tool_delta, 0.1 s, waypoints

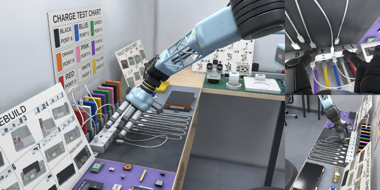R -74 516 988, -52 84 -12, -22 -27 -94, 78, tips 0 -59 176, 30 125 157, 0 43 178, -30 125 157. Base. Camera 574, 0 36 93, 100 -1 0

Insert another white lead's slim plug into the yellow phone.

R500499500497500500475t500513500i500500500m500484500r500500501 B500500500
